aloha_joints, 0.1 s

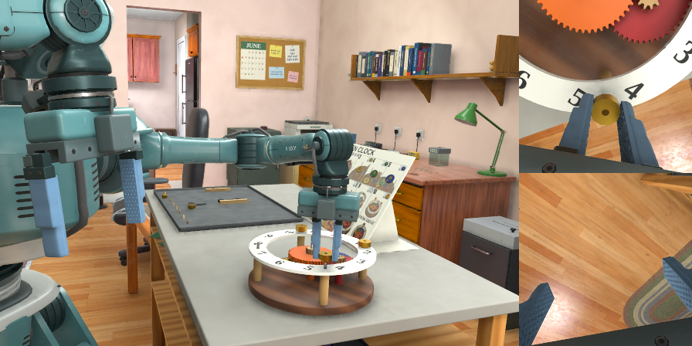R joints 141 51 -110 118 -60 91 -117, 363 -199 283, 12 0 -99, 0 100 0, 110. L joints 86 47 -78 90 -92 99 136, 508 259 124, 0 -1 -100, 100 7 -1, 25. Torso joints 321. Base. Camera 677 -566 424, -35 92 -17, 93 36 3
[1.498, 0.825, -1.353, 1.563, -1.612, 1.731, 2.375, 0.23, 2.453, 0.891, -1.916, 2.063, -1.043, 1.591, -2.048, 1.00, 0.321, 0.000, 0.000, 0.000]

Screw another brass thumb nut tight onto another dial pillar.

[1.494, 0.832, -1.350, 1.568, -1.611, 1.721, 2.374, 0.00, 2.453, 0.891, -1.916, 2.063, -1.043, 1.591, -2.048, 1.00, 0.321, 0.000, 0.000, 0.000]
